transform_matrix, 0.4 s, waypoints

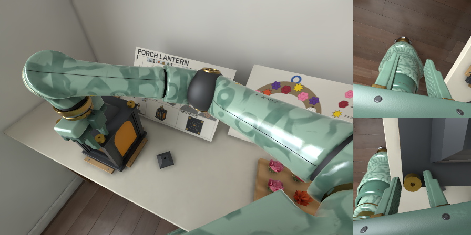R 437 98 206, 0 1 -100, 85 -53 0, 36. L 299 370 198, 0 -1 -100, 77 -63 0, 40. Base. Head -20 51. Camera 148 -26 580, 59 -22 -78, -35 -94 0
right matrix: 0.533 0.846 0.004 0.437 0.846 -0.533 0.005 0.098 0.006 0.000 -1.000 0.206; gripper: 0.036
left matrix: 0.633 0.774 -0.001 0.299 0.774 -0.633 -0.007 0.370 -0.006 0.004 -1.000 0.198; gripper: 0.040
base: 0.000 0.000 0.000
head: -0.357 0.890

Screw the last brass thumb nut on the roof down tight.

right matrix: 0.535 0.845 0.003 0.436 0.845 -0.535 0.005 0.097 0.006 0.000 -1.000 0.207; gripper: 0.019
base: 0.000 0.000 0.001
head: -0.356 0.890
